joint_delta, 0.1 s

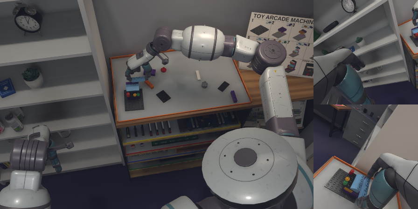R joints 141 33 -98 87 114 -54 -19, 827 13 121, 0 2 -100, 37 93 2, 36, tips 22 20 153, 21 97 155, 9 56 78. L joints 52 91 22 120 91 -90 31, 561 473 274, 0 0 -100, -100 0 0, 119, tips 21 14 152, 30 -130 154, 6 -130 154. Torso joints 270. Camera 28 340 1183, 49 -26 -83, -47 -88 0

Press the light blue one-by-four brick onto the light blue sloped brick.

R500475501493483507527484t502531493i505468493m500500500 L501499500500500500500500
